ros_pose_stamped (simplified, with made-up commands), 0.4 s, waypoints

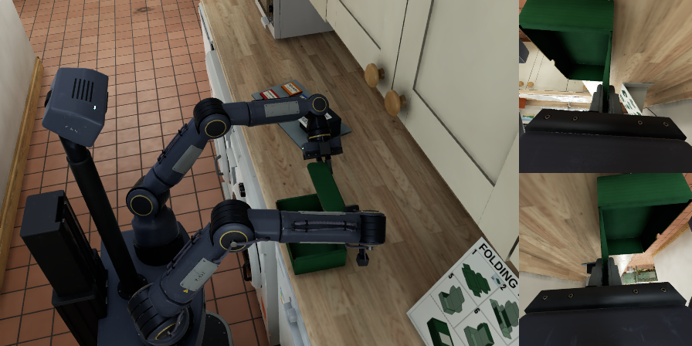R 592 -79 165, 3 72 -70, -100 2 -1, 8. L 596 74 166, -2 -72 -69, 100 -4 1, 8. Base. Camera 233 -860 1164, 12 71 -69, 98 -21 -5
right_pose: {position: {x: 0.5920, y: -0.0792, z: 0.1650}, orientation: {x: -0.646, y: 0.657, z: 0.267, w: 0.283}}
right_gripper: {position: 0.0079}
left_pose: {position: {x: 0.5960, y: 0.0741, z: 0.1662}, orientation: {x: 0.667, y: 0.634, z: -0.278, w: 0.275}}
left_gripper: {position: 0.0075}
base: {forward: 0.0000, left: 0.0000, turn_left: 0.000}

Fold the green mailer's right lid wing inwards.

right_pose: {position: {x: 0.5966, y: -0.0794, z: 0.1643}, orientation: {x: -0.643, y: 0.660, z: 0.265, w: 0.285}}
right_gripper: {position: 0.0072}
left_pose: {position: {x: 0.6009, y: 0.0734, z: 0.1663}, orientation: {x: 0.664, y: 0.638, z: -0.276, w: 0.277}}
left_gripper: {position: 0.0000}
base: {forward: 0.0000, left: -0.0001, turn_left: 0.000}
